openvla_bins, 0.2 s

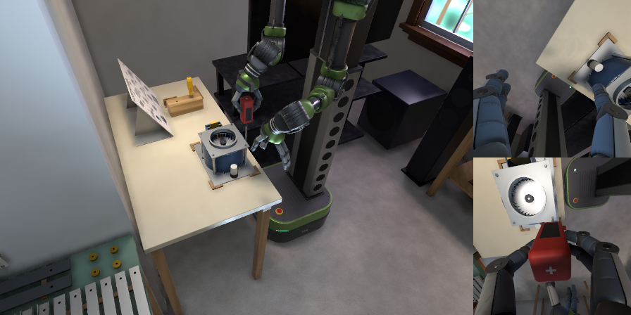R 40 -198 1240, -1 71 70, 93 -25 27, 35, tips 0 -27 145, 12 25 146, -12 26 145. L 125 -6 1172, -1 70 71, -81 -42 40, 126, tips 0 75 146, 12 -74 146, -12 -74 147. Base. Camera 1867, 1 -70 -71

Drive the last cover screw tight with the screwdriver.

118 108 141 128 132 132 41 128 128 128 128 128 128 128 128 128 128 128 128 128 128 128 254 128 128 128 128 128 128 128 128 128 128 128 128
